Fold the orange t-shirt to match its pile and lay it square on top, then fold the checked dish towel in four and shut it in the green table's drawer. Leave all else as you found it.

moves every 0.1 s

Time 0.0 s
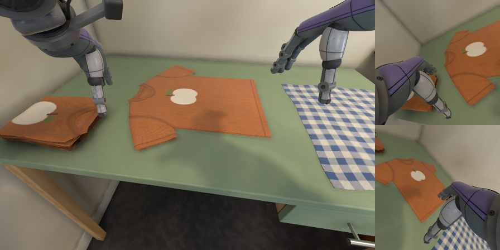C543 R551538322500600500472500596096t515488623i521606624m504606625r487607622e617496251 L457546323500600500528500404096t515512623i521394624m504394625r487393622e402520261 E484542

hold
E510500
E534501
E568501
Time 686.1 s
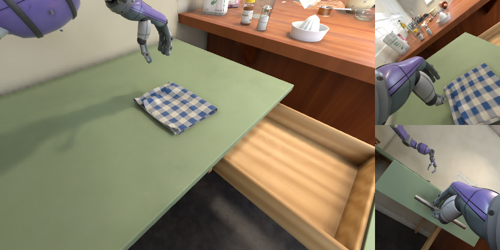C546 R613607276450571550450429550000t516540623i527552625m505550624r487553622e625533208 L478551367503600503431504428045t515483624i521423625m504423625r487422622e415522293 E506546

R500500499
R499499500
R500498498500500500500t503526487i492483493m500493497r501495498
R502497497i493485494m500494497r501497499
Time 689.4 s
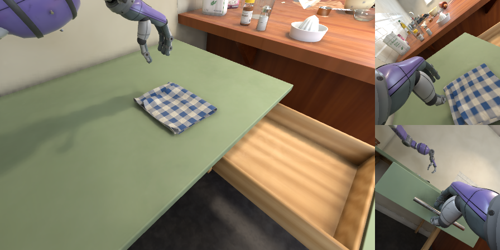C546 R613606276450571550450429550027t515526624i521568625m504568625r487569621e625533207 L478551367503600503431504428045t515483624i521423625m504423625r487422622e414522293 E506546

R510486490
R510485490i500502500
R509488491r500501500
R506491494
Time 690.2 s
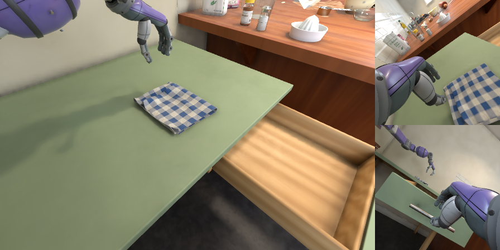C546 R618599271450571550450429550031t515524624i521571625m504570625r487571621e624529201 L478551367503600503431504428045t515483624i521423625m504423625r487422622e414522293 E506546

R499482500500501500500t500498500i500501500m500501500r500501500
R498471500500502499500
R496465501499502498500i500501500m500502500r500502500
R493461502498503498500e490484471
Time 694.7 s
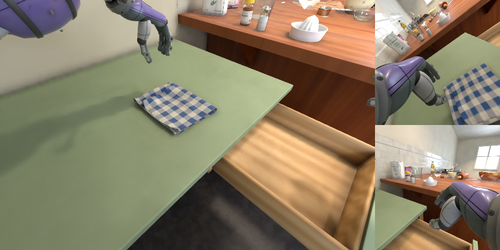C546 R594548320466574558556467576042t515518624i521575625m504575625r487576622e621504204 L478551367503600503431504428045t515483624i521423625m504423625r487422622e414522293 E506546

R502516508498510523500e512543505
R495518512496508521500e510542514
R488519516494505516500e509541521
R481521519492502511500e506539531
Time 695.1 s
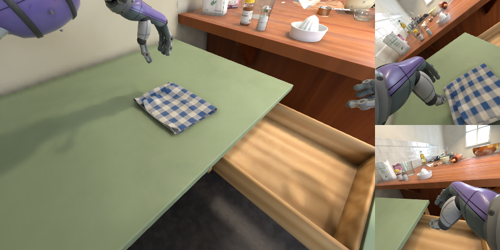C546 R591555325452567557570489571042t515518624i521575625m504575625r487576622e625522209 L478550367503600503431504428045t515483624i521423625m504423625r487422622e414522293 E506546

R475519522491499506500e504536538
R469519524489496501500e499529548
R464514524488493495500e495519552
R459509522487490489500e490509558
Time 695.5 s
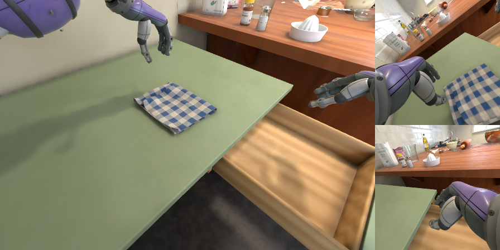C546 R577563334450576542564501576042t515518624i521575625m504575625r487576622e625534227 L478550367502600503431504428045t515483624i521423625m504423625r487422622e414522293 E506546

R457505518486488486500e487500557
R458499514487486483500e483491555
R459495511487485480500e479483554
R461491508488486478500e474477553
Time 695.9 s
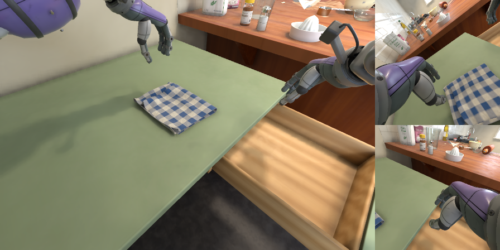C546 R561564338466592517548502587042t515518624i521575625m504575625r487576622e618532250 L478551367502600503431504428045t515483624i521423625m504423625r487422622e414522293 E506546

R463486505489488478500e471471548
R464484504491491480500e468469543
R466483504494494484500e468472536
R466485503496496487500e469477531
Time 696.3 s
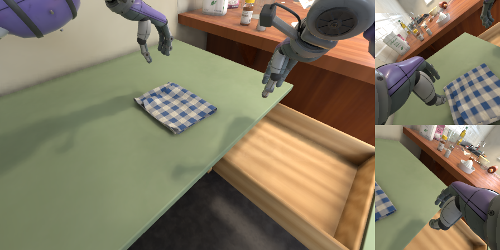C546 R549558339488599504539501592042t515518624i521575625m504575625r487576622e605519268 L478550367502600503431504428045t515483624i521423625m504423625r487422622e415522293 E506546

R466485503498498490500e469480526
R467488503500500494500e470482522
R469491503501501496500e471485519
R472492502501501497500
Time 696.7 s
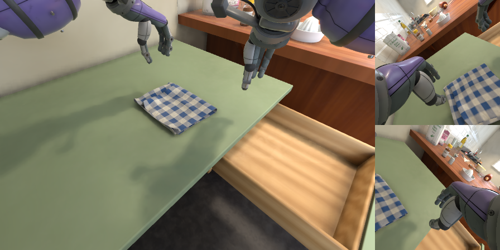C546 R534553340500600503538497593042t515518624i521575625m504575625r487576622e592512278 L478551367502600503431504428045t515483624i521423625m504423625r487422622e415522293 E506546

R476494501501501498500
R480494501502501499500
R485497500501501499500
R489498500
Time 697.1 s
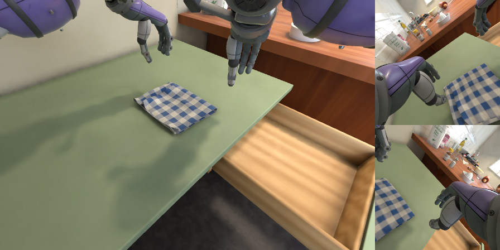C546 R527551340502600504539495592042t515518624i521575625m504575625r487576622e585510282 L478550367502600503431504428045t515483624i521423625m504423625r487422622e414522293 E506546

R495499500
hold
R500500500501500500500
hold
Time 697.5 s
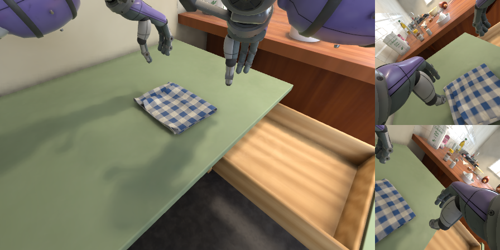C546 R526550340502600505539495592042t515518624i521575625m504575625r487576622e584510282 L478550367503600503431504428045t515483624i521423625m504423625r487422622e414522293 E506546

hold
R497503504499502500500 L503502505499501501500
R494505509499504500500 L506505510498501502500i500499500r500501500
R490509514498505501500 L510509516497502503500t500495500i499502500m500501500
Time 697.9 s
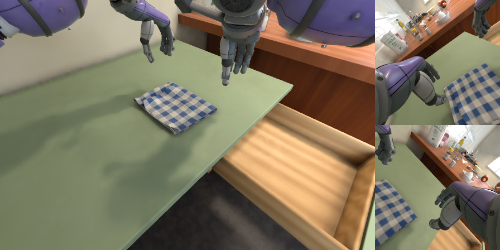C546 R524552343502600504542496590042t515518624i521575625m504575625r487576622e581510284 L480552369501600501430501428045t515483624i521423625m504423625r487423622e418522295 E506546

R487513517498506501500e478503511 L512512519497503503500t500499500i500501500
R485517519498507501500 L514514520497503504500t500496500i500502500r500501500
R485519519498508501500 L514517520497503504500t500501500i500500501
R488522517498508501500 L512521516497503504500
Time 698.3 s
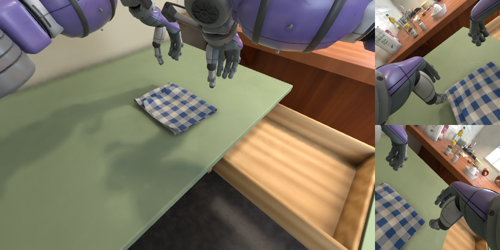C546 R518560350501600500552500586042t515518624i521575625m504575625r487576622e571513289 L485559377496600496427494432042t515481624i521424626m504424625r487424622e432523300 E506546

R489523514498507501500 L509522513498503503500
R491524510498505502500 L505522509499502502500
R493525508498504502500 L504523506499501501500
R495526506499504501500 L503524504499501501500
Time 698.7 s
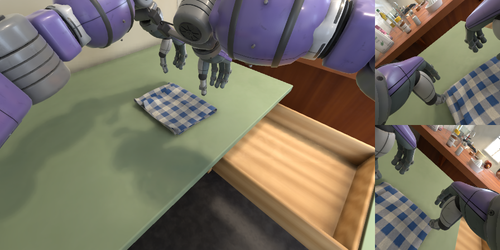C546 R515568354499600497557503582042t515518624i521575625m504575625r487576622e564519292 L487567380493600493426491434043t515482624i521424626m504424625r487424622e442526302 E506546

R496525505499503501500e492510503 L502523503
R497521503499502501500 L501519502500501501500
R499514501 L500514501
R500507500 L501506500
